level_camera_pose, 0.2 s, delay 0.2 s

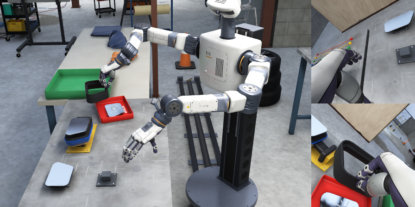R -276 784 1760, -15 99 -2, -97 -16 -18, 0, tips 15 41 124, 24 52 126, 6 53 125, -10 43 56, -22 42 51. L -72 788 1126, -10 99 -5, 89 11 44, 96, tips 15 16 121, 21 -110 121, 4 -111 123, -13 -111 119, -27 -105 101. Base. Camera 975, -1 45 89, 100 2 0
R431696690485599498403484482000t500500500i500500500m500500500r500500500l500500500 L482697532490599495589511544096t500500500i500500500m500500500r500500500l500500500 B500500500

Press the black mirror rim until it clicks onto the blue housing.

R431696690484599498403484482000t510549467i490465478m497475482r500499500l501500500 L482697532491599495589510544096r500499500l499497498
